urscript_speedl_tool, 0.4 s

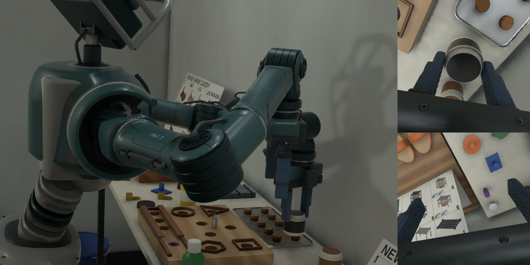R 156 316 1101, 0 100 1, -4 -1 100, 110. L 249 477 1396, 0 100 0, 81 0 59, 49. Base. Camera 574, 1 21 98, 100 -5 0

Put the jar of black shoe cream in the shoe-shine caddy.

speedl(in_tool([0.000, 0.000, 0.000, 0.00, 0.00, 0.00]), a=5) # right
rq_move(0) # right
speedl(in_tool([0.210, 0.080, -0.033, 0.01, 0.01, 0.10]), a=5) # left
rq_move(165) # left
set_base([0.000, 0.000, 0.000])
